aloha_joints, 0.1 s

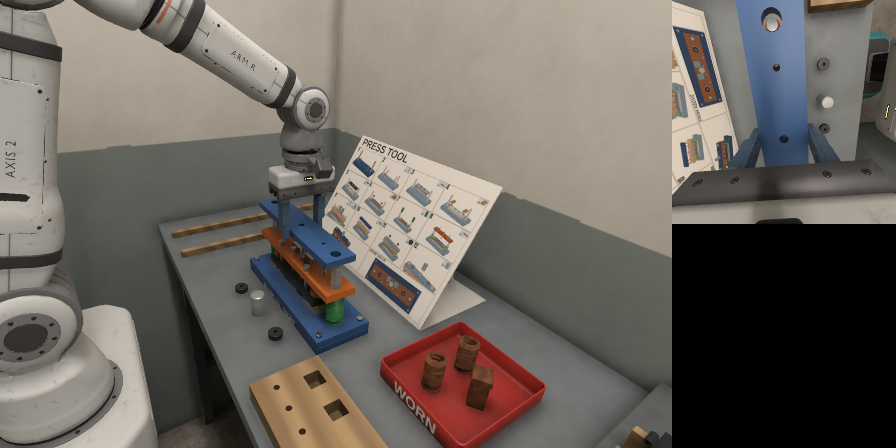R joints -7 8 115 0 58 -84, 481 50 162, 0 0 -100, -100 -1 0, 58. Torso joints 410. Base. Camera 187 -529 490, 48 76 -44, 85 -52 4
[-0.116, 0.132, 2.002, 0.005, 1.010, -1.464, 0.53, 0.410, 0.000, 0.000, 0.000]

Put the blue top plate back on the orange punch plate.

[-0.107, 0.128, 2.003, 0.005, 1.004, -1.474, 0.44, 0.410, 0.000, 0.000, 0.000]
